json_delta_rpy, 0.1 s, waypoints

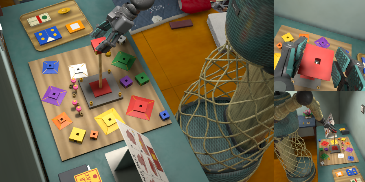R 666 -69 345, 67 12 -73, 17 -99 -1, 57. Camera 821 884 1478, -18 -52 -83, -97 22 7

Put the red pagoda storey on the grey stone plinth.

{"arm": {"position": {"x": 2.3, "y": -1.4, "z": -15.6}, "rotation": {"roll": 0.0, "pitch": 0.0, "yaw": 0.1}, "grip": 0.48}}
